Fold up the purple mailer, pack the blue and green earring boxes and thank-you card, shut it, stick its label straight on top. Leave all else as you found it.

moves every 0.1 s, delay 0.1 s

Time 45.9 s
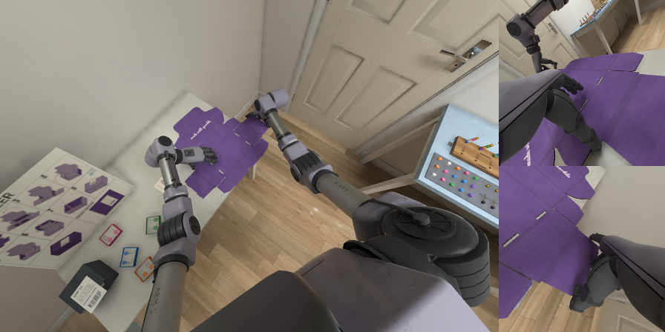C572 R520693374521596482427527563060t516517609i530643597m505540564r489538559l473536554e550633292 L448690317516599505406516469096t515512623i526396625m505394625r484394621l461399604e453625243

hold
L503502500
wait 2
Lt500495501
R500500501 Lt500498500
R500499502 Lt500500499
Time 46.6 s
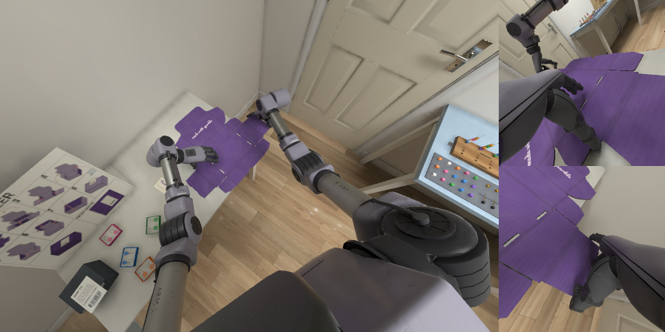C572 R521693374521596482427527563060t516517609i530643597m505540564r489538559l473536554e552633292 L449690317516599506406516469096t515512622i526396625m505394625r484394621l461399604e454625243

Lt500502500
Lt500503499
hold
hold
R498490501 L501493505498499503500
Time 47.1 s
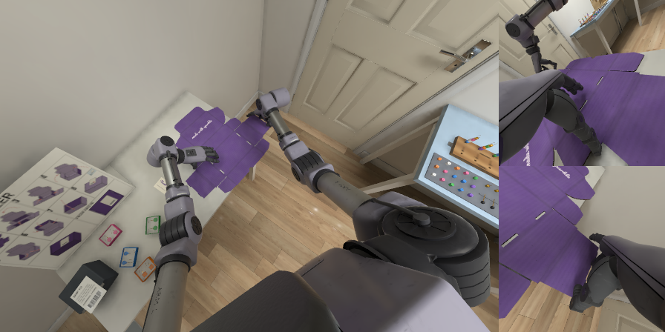C572 R521693374521596482427527563060t516517609i530643597m505540564r489538559l473536554e551632292 L450690317516599506406517469096t515515621i526396625m505394625r484394621l461399604e454625243

R497480499 L502487511497498508500
R495481484503498504500 L509491519496498512500t500499502
R493490464505495507500 L514502521495497514500t500497503
R492501446505492509500 L512511513496497510500
R490506441506492511500 L506516505498497505500
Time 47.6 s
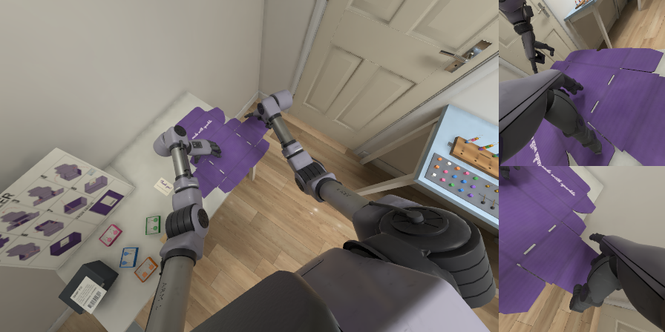C572 R518686365516598488423520561060t516517609i530643597m505540564r489538559l473536554e555638285 L453689324499600499406499465096t515513623i526396625m505394625r484394621l461399604e460620248

R489508440506492512500 L500516500
R490509441506492511500 L500515498
R492508445506492511500 L500515498
R492508449506492510500
R494506459505494508500 Lm500501503
